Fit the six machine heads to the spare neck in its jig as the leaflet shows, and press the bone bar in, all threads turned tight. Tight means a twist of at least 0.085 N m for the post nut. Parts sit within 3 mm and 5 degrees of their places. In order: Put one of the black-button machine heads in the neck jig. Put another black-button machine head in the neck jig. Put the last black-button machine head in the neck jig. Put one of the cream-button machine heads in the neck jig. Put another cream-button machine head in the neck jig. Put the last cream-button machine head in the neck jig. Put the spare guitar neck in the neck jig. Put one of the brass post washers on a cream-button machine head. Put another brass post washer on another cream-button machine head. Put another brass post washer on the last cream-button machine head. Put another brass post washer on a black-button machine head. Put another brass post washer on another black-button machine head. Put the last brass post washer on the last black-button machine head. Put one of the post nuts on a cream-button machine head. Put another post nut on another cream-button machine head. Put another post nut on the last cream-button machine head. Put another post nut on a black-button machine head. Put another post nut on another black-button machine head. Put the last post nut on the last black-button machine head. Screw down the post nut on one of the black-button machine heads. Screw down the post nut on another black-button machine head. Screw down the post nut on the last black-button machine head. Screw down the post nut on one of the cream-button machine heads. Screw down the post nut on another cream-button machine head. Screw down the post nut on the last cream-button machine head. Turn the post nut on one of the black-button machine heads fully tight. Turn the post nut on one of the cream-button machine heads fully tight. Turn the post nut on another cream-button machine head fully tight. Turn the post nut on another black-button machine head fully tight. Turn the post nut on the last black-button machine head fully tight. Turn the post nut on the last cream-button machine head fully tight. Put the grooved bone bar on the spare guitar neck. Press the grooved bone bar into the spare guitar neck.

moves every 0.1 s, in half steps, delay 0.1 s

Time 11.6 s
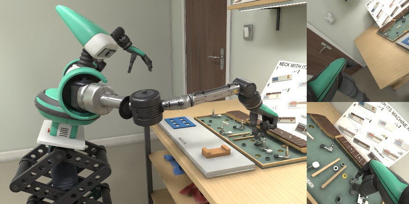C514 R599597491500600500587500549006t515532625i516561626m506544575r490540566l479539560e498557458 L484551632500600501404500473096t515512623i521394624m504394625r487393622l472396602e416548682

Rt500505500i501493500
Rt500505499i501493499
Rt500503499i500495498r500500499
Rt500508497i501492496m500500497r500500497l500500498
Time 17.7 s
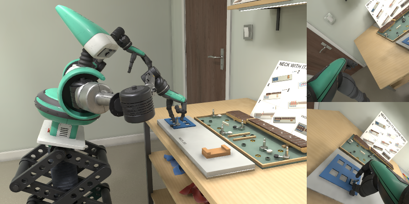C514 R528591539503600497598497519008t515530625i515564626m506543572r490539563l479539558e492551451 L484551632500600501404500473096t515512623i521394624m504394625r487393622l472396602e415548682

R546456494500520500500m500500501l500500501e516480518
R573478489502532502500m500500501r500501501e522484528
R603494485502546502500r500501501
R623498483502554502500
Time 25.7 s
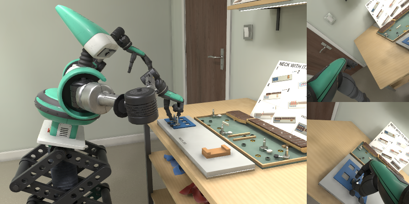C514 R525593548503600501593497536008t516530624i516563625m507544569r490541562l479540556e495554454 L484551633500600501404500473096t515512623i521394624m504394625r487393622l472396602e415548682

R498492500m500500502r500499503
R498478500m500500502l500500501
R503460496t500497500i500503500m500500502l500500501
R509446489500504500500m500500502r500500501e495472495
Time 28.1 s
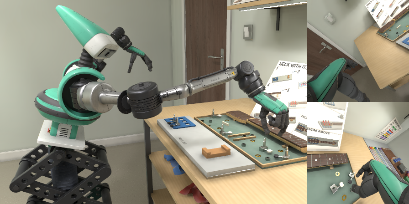C514 R601584462499600502583501444013t515528624i515566626m506544574r490540566l479539559e498550458 L484551632500600501404500473096t515512623i521394624m504394625r487393622l472396602e416548682

R524498479498508496500
hold
R502498500
R500498502500500500500
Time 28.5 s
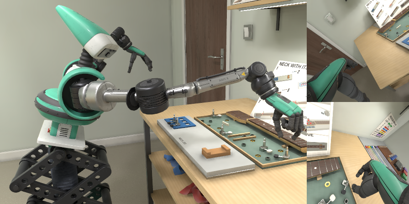C514 R607584456501600501579500438013t515528624i515566626m506544574r490540566l479539559e503549465 L484551632500600501404500473096t515512623i521394624m504394625r487393622l472396602e416548682

hold
hold
hold
hold
R502506504
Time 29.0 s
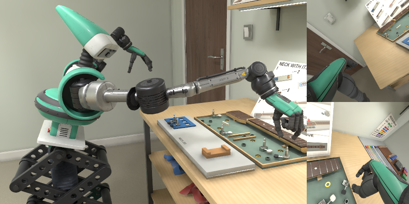C514 R607584456500600501579500438013t515528624i515566626m506544574r490540566l479539559e503549465 L484551633500600501404500473096t515512623i521394624m504394625r487393622l472396602e416548682

R505514507
R507530511
R509542511500500498500
R507550509
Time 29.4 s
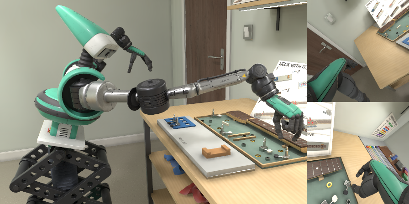C514 R608588458500600501579500438013t515528624i515566626m506544574r490540566l479539559e504551466 L484551633500600501404500473096t515512623i521394624m504394625r487393622l472396602e416548682

R502548504t500503500i500497500
R500536500t500505500i500495500
R498522498i500495500
R500508500t499504500i500494500
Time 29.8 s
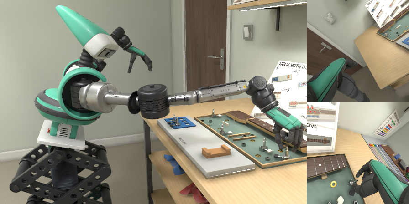C514 R609596459501600501579500438009t515530624i515564626m506544574r490540566l479539559e504554466 L484551632500600501404500473096t515512623i521394624m504394625r487393622l472396602e416548682

Rt500504500i501494500
Rt500504500i501494500
R498500500t500504500i501494500
Rt500504500i501494500
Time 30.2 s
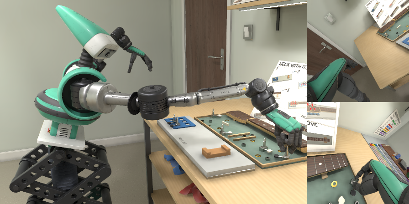C514 R609597459501600501579499438001t515535624i516557626m506544574r490540566l479539559e504555466 L484551633500600501404500473096t515512623i521394624m504394625r487393622l472396602e416548682

Rt500503499i500496498
Rt501507497i501492496m501500497r500500497l500500498
Rl501500497
R500496500t501509497i501491497m500500497r500500497
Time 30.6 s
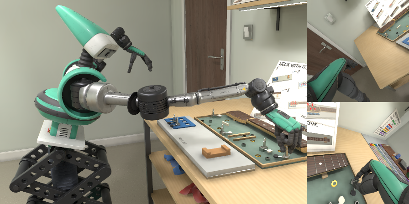C514 R608597459501600501579500438000t515536624i516555626m506544574r490540565l478539559e503555466 L484551633500600501404500473096t515512623i521394624m504394625r487393622l472396602e416548682

R500486500t501509498m500500497r500500497l501501498
R500472500m500500497l500500498
R498450502m500500497r500500497l500500498
R493424507m500500497r500500497l500500498e500466502
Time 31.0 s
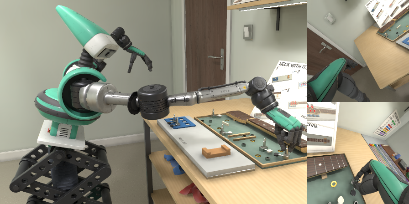C514 R608595459501600501579500438000t515536624i516555626m506544569r491540561l479540555e504554466 L484551632500600501404500473096t515512623i521394624m504394625r487393622l472396602e416548682

R482418520500496502500i502490497m500500497l500501498e495464495
R464434537499490504500m500500497r499501497l500501498e483474476
R445464559497484504500
R430482581497480506500t501509497m500500497l500501498
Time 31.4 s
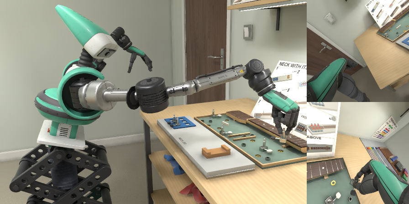C514 R604580464500600500581500442000t515536624i517554626m506544565r490540558l479541553e500548461 L484551633500600501404500473096t515512623i521394624m504394625r487393622l472396602e415548682

R415496597497476508500
R407500606497474508500m500501498r500502499
R403502611495474509500e476500473
R403502613495474509500e486494486
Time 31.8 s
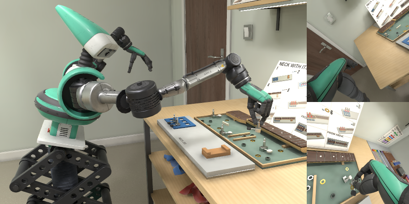C514 R590579480497600497589501454000t515536624i517554626m506545563r490541557l478542551e495550455 L484551632500600501404500473096t515512623i521394624m504394625r487393622l472396602e415548682

R403502613495472509500
R403500611495472509500
R403502611495472509500
R403502613495474509500
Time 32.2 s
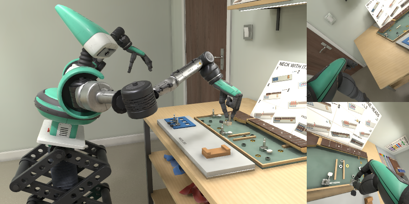C514 R571579503494599492595504471000t515536624i517554626m506545563r490542556l478542551e494549453 L484551632500600501404500473096t515512623i521394624m504394625r487393622l472396602e415547682

R403502613495474509500e524490527
R403500613493474509500e531486538
R403500613493472507500e536486550
R401500613493472507500e540488562
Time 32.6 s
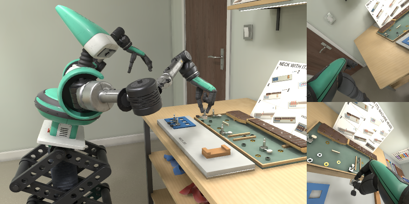C514 R550579527491599485599508490000t515536624i517554626m506545563r490542556l478542551e500547461 L484551632500600501404500473096t515512623i521394624m504394625r487393622l472396602e416548682

R403502611493474507500t503509498i501491497e541486569
R407500608493474505500e536464576
R419502595495478505500e523444574
R435504573494482503500e516454561
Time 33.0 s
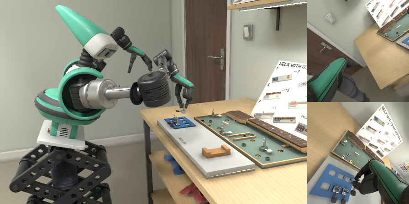C514 R533579547491597479599510506000t516536625i517555626m506545563r490542556l478542551e506544471 L484551632500600501404500473096t515512623i521394624m504394625r487393622l472396602e416548682

R456516550498488502500e512482545
R473536528498492502500e509504527
R491544511
R496540502
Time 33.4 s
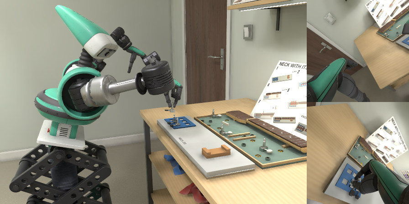C514 R524583558492597476598512515000t516537625i517555626m506545563r490542556l478542551e508538481 L484551633500600501404500473096t515512623i521394624m504394625r487393622l472396602e415548682

R498526500
hold
R500502500
Rt500509497
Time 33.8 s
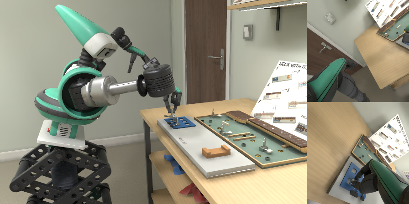C514 R523589558492597476598512515000t516537625i517555626m506545563r490542556l478542551e509541481 L484551633500600501404500473096t515512623i521394624m504394625r487393622l472396602e415547682

hold
R500500500502498502500
R500506500502492504500
R500514500502486504500
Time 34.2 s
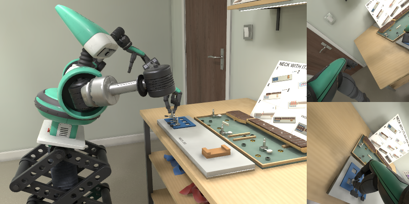C514 R523589558492597476598512516000t515537624i517555626m506545563r490542556l478542551e509541481 L484551633500600501404500473096t515512623i521394624m504394625r487393622l472396602e415547682

R502516500502488502500
R502514500
R500508504
R503502506
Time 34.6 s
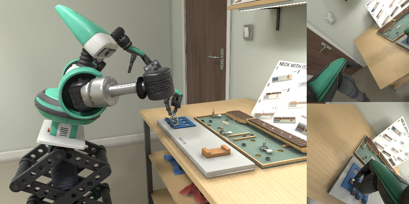C514 R524592558492597477596514523000t515537624i517555626m506545563r490542556l478542551e508543479 L484551632500600501404500473096t515512623i521394624m504394625r487393622l472396602e415547682

R505500507
R505500505502500500500
R500502500509498495500
R495502495519498490500
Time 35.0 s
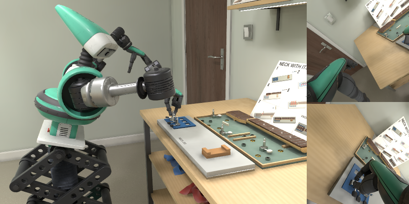C514 R524592560492597477596514523000t515537624i517555626m506545563r490542556l478542551e509543480 L484551632500600501404500473096t515512623i521394624m504394625r487393622l472396602e415547682

R492504487526498485500
R492506485528498484500t501504499i500497499m500500502r500500501l500500501
R492504485525498487500t500499500i499502500m500497504r500499502l501499504
R493502489517498492500t499495501i499506501m500499504r500498506l500499503
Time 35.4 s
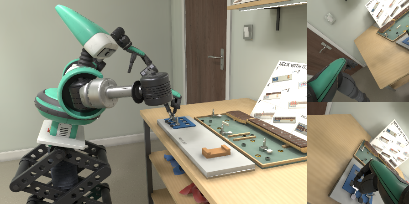C514 R524593558501600492597501525000t516540624i517551625m506545563r490542556l478542551e506546471 L484551632500600501404500473096t515512623i521394624m504394625r487393622l472396602e415547682

Rt499494501i499506500
R498504496502500500500t499493501i499505500m500500502r500499504l500500502
R500504498t500494501i500505500m500500502
Rt500492500i500506500m500500502r500500502
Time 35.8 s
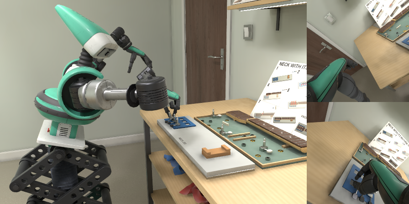C514 R523593557505600500597495526000t515535624i516558625m506544568r490540563l478541555e503548466 L484551633500600501404500473096t515512623i521394624m504394625r487393622l472396602e415547682

Rt500492500m500500502r500500502l500500502
Rt500496500i499503500m500500502r500500502
Rt500501500m500500502r500500502
Rm500500502l500500501
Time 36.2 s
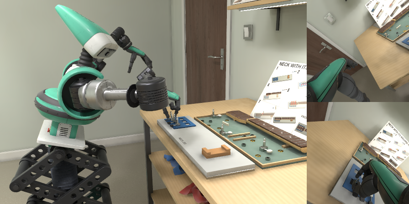C514 R523593557505600500597495526010t515528624i516562625m506544570r490540565l478541557e503548466 L484551632500600501404500473096t515512623i521394624m504394625r487393622l472396602e415547682

Rm500500502
Rm500500502
R500498500496500499500m500500502l500499501
R500496502488500498500
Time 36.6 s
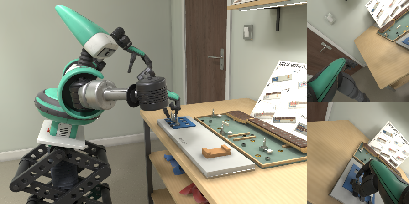C514 R523593557505600499597495526008t515530624i515563625m507544573r490540566l478540558e503548466 L484551632500600501404500473096t515512623i521394624m504394625r487393622l472396602e415547682

R500496502479502497500l501499501
R499496504473502495500e522476550
R499498504471502496500
R499498504473502495500t500504500i501496500
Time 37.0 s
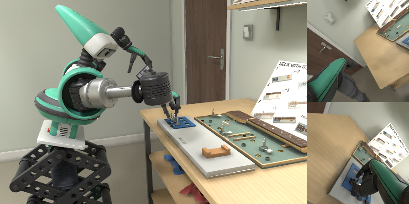C514 R523593557507599485597497525008t515530624i515563625m507544574r490540566l479539559e506545472 L484551632500600501404500473096t515512623i521394624m504394625r487393622l472396602e415548682

R498498502479502497500
R498500500488500498500t500504500i501496500
R500500500494500499500t500504500i500496500
Rt500504500i500496500
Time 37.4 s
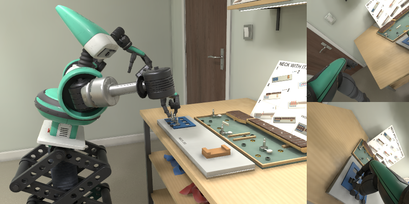C514 R523593557509596473597498525002t515534624i516559625m507544574r490540566l479539559e509542480 L484551633500600501404500473096t515512623i521394624m504394625r487393622l472396602e416548682

Rt500504500i500496500
Rt500501499i500498499
Rt500506498i501495498m500500499r500500499l500500499
Rt500509497i501492497m500500497r500500497l500500497
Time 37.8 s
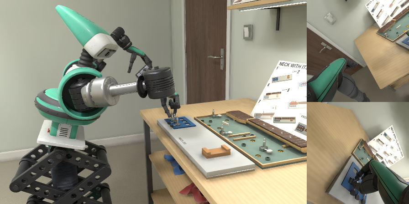C514 R523593557509596472597498525000t515536624i516556625m507544574r490540566l479539559e509542480 L484551633500600501404500473096t515512623i521394624m504394625r487393622l472396602e415548682

hold
R500498500m500500497r500500497
R500496500m500500497r500500497l501501498
R500486500t501508498m500500497l501501498
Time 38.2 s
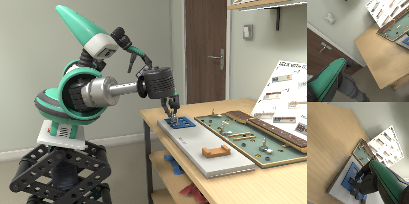C514 R523593557509596472597498525000t515537624i516556625m507544570r490540563l479539556e509542480 L484551633500600501404500473096t515512623i521394624m504394625r487393622l472396602e415548682

R500474500500500502500m500500497r500500497l501501498
R502474502503504510500m500500497r500500497l500500498
R504484503504508520500
R507496505505510524500m500500497r500501497l500500498
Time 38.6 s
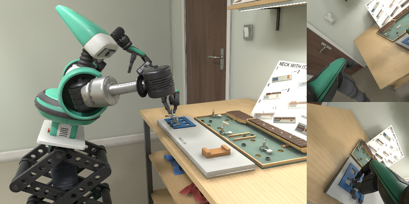C514 R523589558505596473597502523000t515537624i516556625m507544566r490540559l479540553e509541480 L484551633500600501404500473096t515512623i521394624m504394625r487393622l472396602e416548682

R505498505504508520500
R502498504503506512500
Rm500501498r499501499l500501499
R500500500500500502500
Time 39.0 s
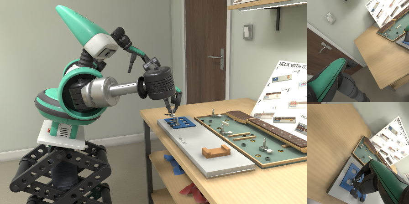C514 R523588558492597476597513518000t515537624i516556625m507544564r490541557l479541552e509542480 L484551633500600501404500473096t515512623i521394624m504394625r487393622l472396602e416548682

hold
Rr500502499
R500502500
R498510498502498502500
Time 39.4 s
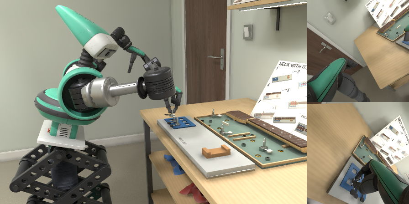C514 R523588558491597476597513519000t515537624i516556625m507545563r490542556l478541551e509542480 L484551633500600501404500473096t515512623i521394624m504394625r487393622l472396602e416548682

R498516498502496502500e497502492
R500516498
R500510502
R500506504500500502500
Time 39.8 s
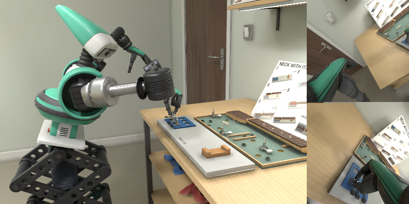C514 R523591558491597477597514521000t515537624i516556625m507545563r490543556l478541551e509543479 L484551632500600501404500473096t515512623i521394624m504394625r487393622l472396602e415548682

R503502508
R505500507
R502500504504500498500
R498500498513498492500
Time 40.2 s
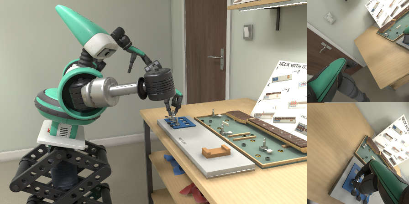C514 R524592560490597477597515521000t515537624i516556625m507545563r490543556l478541551e509543480 L484551633500600501404500473096t515512623i521394624m504394625r487393622l472396602e415548682

R495502491521498487500t502506498i501494498
R494504487528498484500t502504499i501497499m500499501r500500501l500500501
R492506485528498484500t501502499i500498499m500500501
R492504487523498487500t500501500i500499500m500501500r500500499l501500500
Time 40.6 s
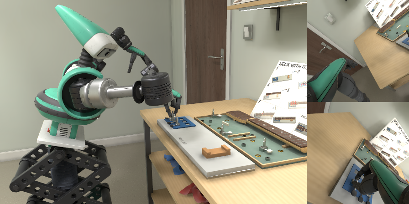C514 R523593558501600494597501523000t515536624i516557625m507545563r490543556l478541552e505547470 L484551632500600501404500473096t515512623i521394624m504394625r487393622l472396602e415548682

R493504491513500492500t499500500i499500500m500501499r500500499l500500499
R498502496506500497500t499499500i500501500m500500499
Rt500498500i500502500
Rt500497500i500503500
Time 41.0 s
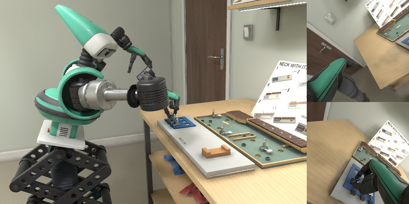C514 R523593557505600500597496524002t515535625i516558625m507546563r490543556l478542551e503548466 L484551633500600501404500473096t515512623i521394624m504394625r487393622l472396602e415548682

Rt500496500i499505500m500500502r500499502l500500501
Rm500497504r500499503l501498505
Rm500497506r500500505l501499504
Rm499499505r500500505l501497504
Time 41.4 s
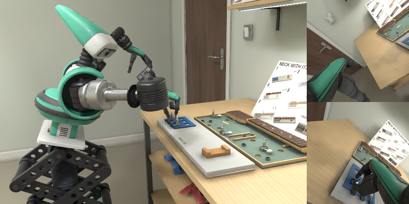C514 R523593557504600500597496523007t515531625i515563625m507543567r490542559l478540554e503548466 L484551633500600501404500473096t515512623i521394624m504394625r487393622l472396602e415548682

R500486500m499500504r500499503l501498503
R500472500t500499500i500501500r500500502l501499503
R506454501t500496500i500503500m500500502r500500502
R519444506i500503500m500500502e501474506
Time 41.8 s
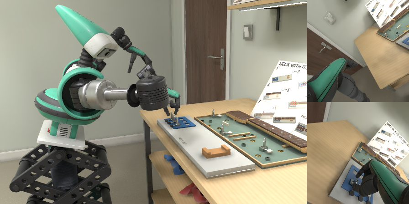C514 R523589557504600500597496523009t515530624i515564626m506543570r490542563l479538558e503546466 L484551632500600501404500473096t515512623i521394624m504394625r487393622l472396602e415548682

R546454516m500500502r500500502l500500501e506478515
R574476527500500502500m500500502l500500501e513492525
R603494535m500500502r500499501e519502536
R620500541500498502500m500501502r500499501l500501501e522504548
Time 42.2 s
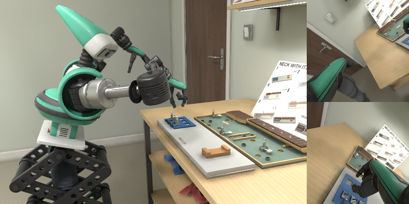C514 R534582561503600500597497524013t515527624i515566626m506543573r490542565l479538559e504544469 L484551633500600501404500473096t515512623i521394624m504394625r487393622l472396602e416548682

R630502544500498502500e523502556
R633504546r500499501e524506565
R624504543502500500500e523506568
R612502538502500500500e519506568
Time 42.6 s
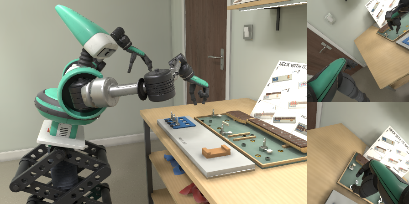C514 R559583569501600500597499525013t515527624i515567626m506544574r490540566l479539560e509544480 L484551632500600501404500473096t515512623i521394624m504394625r487393622l472396602e415547682

R584500528502500500500
R555500519
R527500509
R510500503
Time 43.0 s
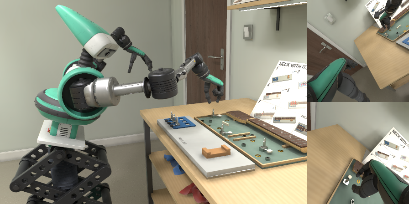C514 R574583574499600500597500525013t515527624i515567626m506544574r490540566l479539560e512545492 L484551633500600501404500473096t515512623i521394624m504394625r487393622l472396602e415548682

hold
hold
hold
R499506504
R497516508
